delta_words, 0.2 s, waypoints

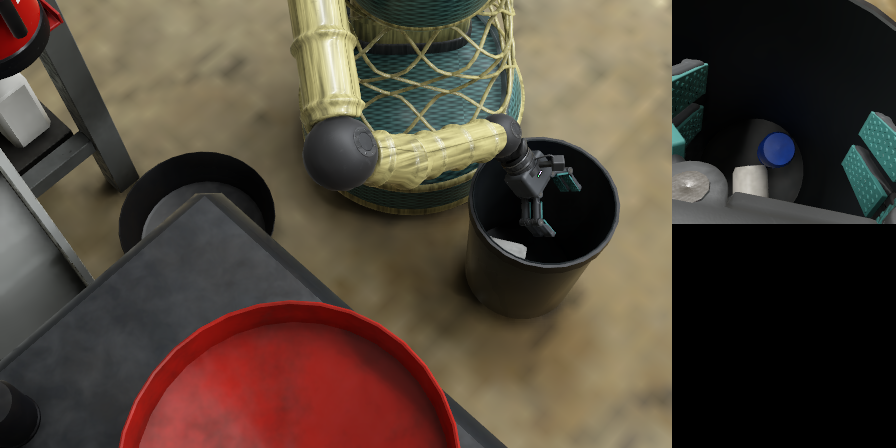R 406 1608 836, 60 71 -37, -53 0 -85, 112. Camera 1945, -3 89 45, 100 4 0

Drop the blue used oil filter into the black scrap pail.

R left 6 up 32 away 4
